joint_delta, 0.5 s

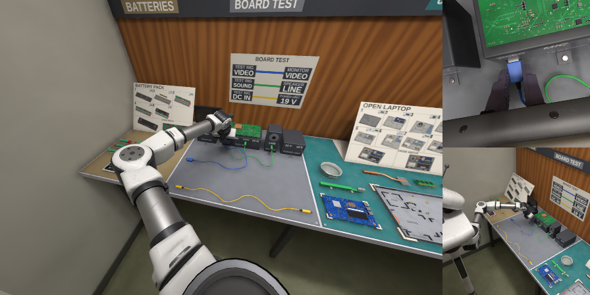R joints -59 97 96 90 99 60 -35, 892 135 53, 49 0 -87, -1 -100 0, 19. Torso joints 559. Base. Camera 252 19 557, 75 17 -65, 22 -98 0

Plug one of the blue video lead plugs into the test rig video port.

R520494501467501494513481
